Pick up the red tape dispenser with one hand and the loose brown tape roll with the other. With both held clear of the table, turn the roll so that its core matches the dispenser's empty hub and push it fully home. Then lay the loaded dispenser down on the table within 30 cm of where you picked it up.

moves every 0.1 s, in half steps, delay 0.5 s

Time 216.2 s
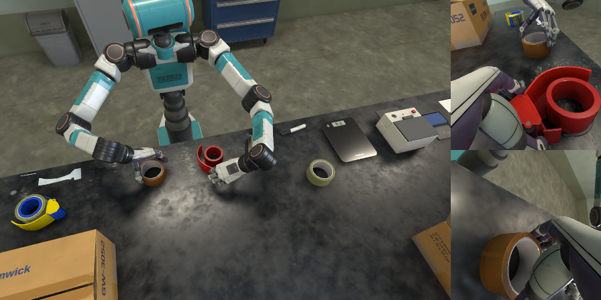C557 R432726375532590470545513588093t515486620i521606618m504605622r488606619l472602598e351711412 L498727378478588541588500547065t515494622i521415623m504413623r487411620l472412604e533699446

Rt500514502i500494502m500495501r500502500l500499501 Lt500499500i500501500m500501500r500505500l501504501
Rt501530502i500486504m500490501 Lt501484498i500511500m500504499r500507500l500507502
Rt501542499i500480505m500484501 Lt502467493i500519499m500508498l500508502
Rm500482501 Lt503458488i500523497m500513497l500509502
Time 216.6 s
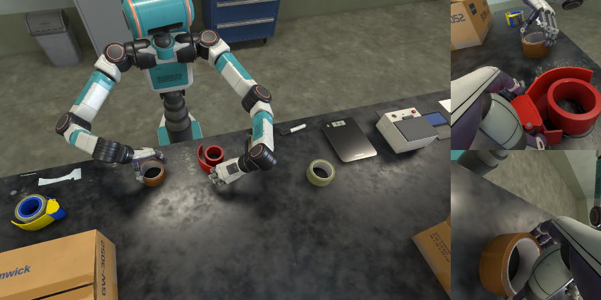C557 R432727375532590470545513588093t515490621i521608616m504600622r488597619l472599600e351711412 L498727378478588541588500547057t515491622i521418623m504420623r487417620l472409604e533699446

R499496502t502542498i499482504m500480500r500498500l500498501 L499496502t503462488
R499490502 L500492500t503461487i500524496m501516496r500502500l500505501
R499478502 L500482500
R503466503500498500500m501481500 L502472501500498500500
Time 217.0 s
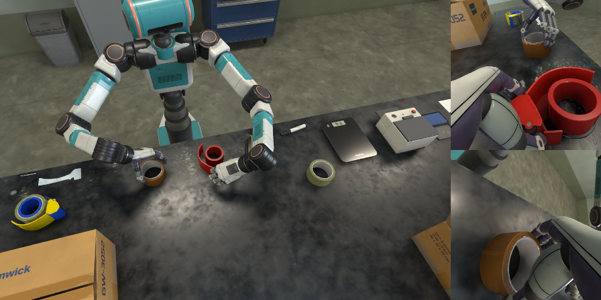C557 R432726375533590470545513588093t515495622i521604618m504601622r488599619l472598600e351711412 L498727378478588541588500547054t516489622i521420623m504420623r487423620l472415605e533699446

R513454506500494500500 L505460502500494500500r500507499
R526442511501490498500 L514450504500492500500
R539432520500482500500 L520444504500490500500
R550428524500476500500e551450468 L524444506502486501500r501503499
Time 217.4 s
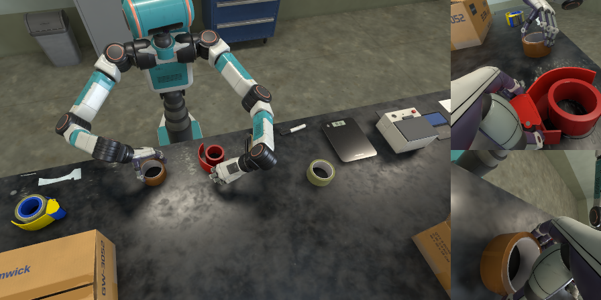C557 R432725375532590470545513588092t515495623i521603618m503601623r488597619l472596601e351710412 L498726378478588541588500547051t515486622i521420623m504420623r487425620l472423607e533699446

R558426528500474500500t500542497e551436470 L521454507502488501500
R560424529500474500500e553426473 L515468505500492500500
R558426528500474500500e554424478 L505480502r500506499
R552432525501476498500e551430483 L504490502500498500500
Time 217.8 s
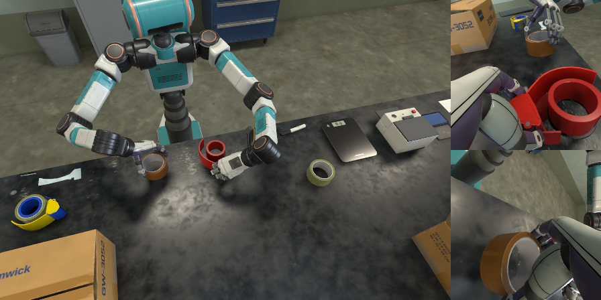C557 R435715377535590472540512591092t515495623i521603618m503601623r488597619l472596601e355706408 L500717378477589540586500551050t515486623i521421623m504421623r487426620l472425608e534696447

R542446519501482498500e546450490
R529462513500486500500e535464496
R516478509500492500500e516474498
hold
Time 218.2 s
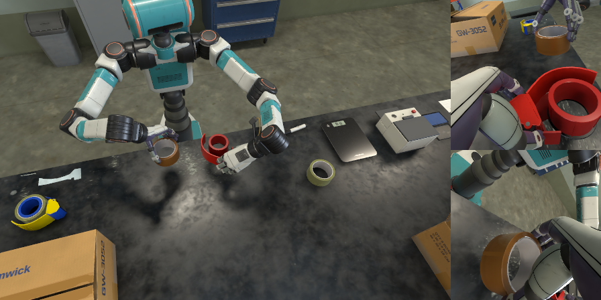C557 R448698383539590480521513597092t515495623i521603618m503601623r488597619l472596601e367693402 L504708379473588539582500557050t515486623i521421623m504420623r488426619l472425608e537692449

hold
R499498502m502480500
L499498502
hold
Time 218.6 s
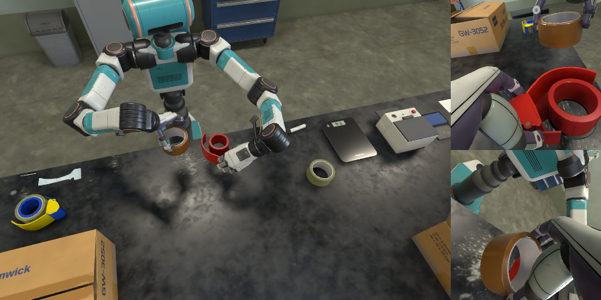C557 R457688387541590486508512599092t515495623i521603618m503601623r488597619l472596601e377681400 L504707379473588538582500558050t515486623i521421623m504421623r487426619l472425608e538691449

R502498501
R515498505
R531496509500498500500
R557496514499498502500
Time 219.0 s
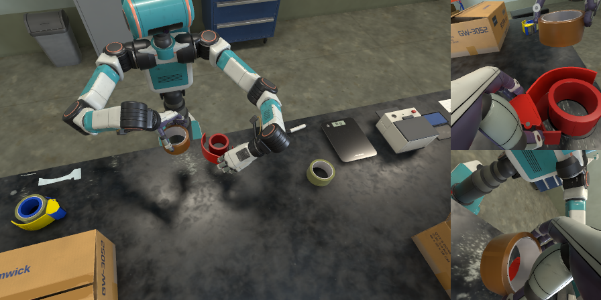C557 R457688387542590486508512599092t515495623i521603618m504601623r488597619l472596601e377680400 L504707379473588539582500558050t515486623i521421623m504421623r487426619l472425608e538691449

R582496517499498502500 L500500500
R596496521499498502500 L502498501
R597498523499498502500e579470509
R591502521499498502500e573460513
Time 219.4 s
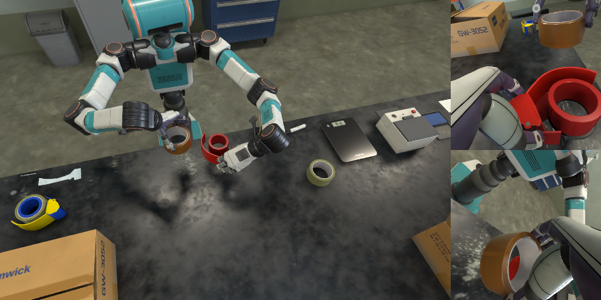C557 R459688388542590486508512599092t515495623i522603618m504601623r488597619l472596601e378680400 L503707379473588539582500558050t515486623i521421623m504421623r487426619l472425608e538692449

R577504519e562474514 L497498501
R559508515500498500500i498483503e549490513
R542510510
R522508505
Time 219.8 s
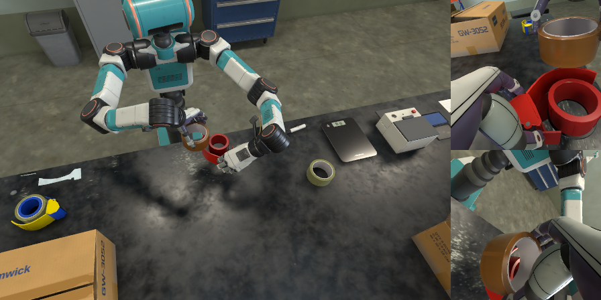C557 R477687392540591487506512599092t515495623i522603618m504601623r488597619l472596601e393677400 L504708379473588539582500558050t515486623i521421623m504421623r487426619l472425608e538692449

R507506503
L499498502
hold
hold
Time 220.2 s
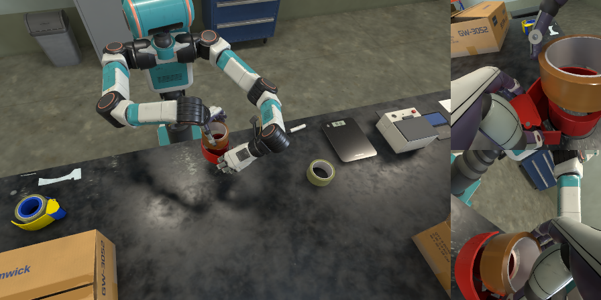C557 R493689395539591488504512599092t515495623i521603618m504601623r488597619l472596601e408672403 L504708379473588539582500558050t515486623i521421623m504421623r487426619l472425608e538692449

hold
R499500502
R499502502
R500504500498500499500
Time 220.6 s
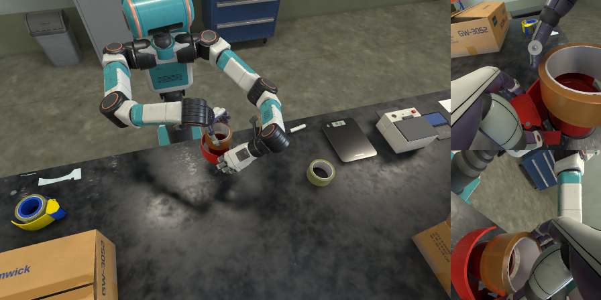C557 R495691395540591487504512599092t515495623i521603618m504601623r488597619l472596601e410672403 L504708379473588539582500558050t515486623i521421623m504421623r487426619l472425608e538692449

R500506500
R502506501
R501506503
R499504502
R497502501
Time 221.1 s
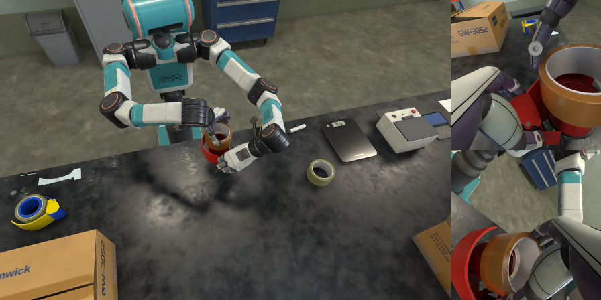C557 R495691395540591487504512599092t515495623i521603618m504601623r488597619l472596601e410673403 L504708379473588539582500558050t515486623i521421623m504421623r487426619l472425608e538692449

hold
hold
hold
hold
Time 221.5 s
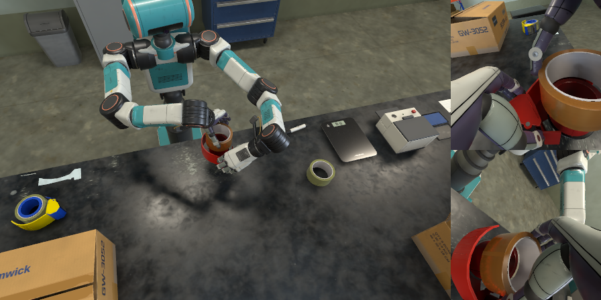C557 R496693395540591487504513599092t515495623i521603618m504601623r488597619l472596601e410674403 L504708379473588539582500558050t515486623i521421623m504421623r487426619l472425608e538692449

R500500500i498484503m501479500
R502502501
R501504503
R499506502
R497506501
R499506502
R499506502
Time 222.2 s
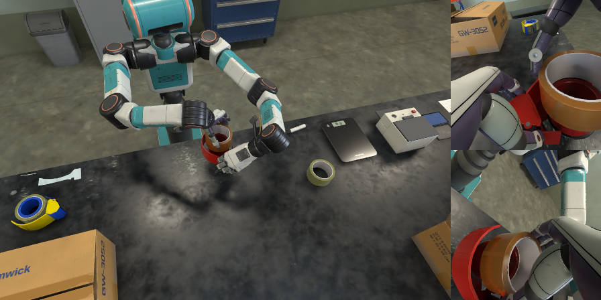C557 R495693395540591487504513599092t515495623i521603618m504601623r488597619l472596601e410674403 L504708379473588539582500558050t515486623i521421623m504421623r487426619l472425608e538692449

hold
R500500500t500541497i499485503m502479500
hold
hold
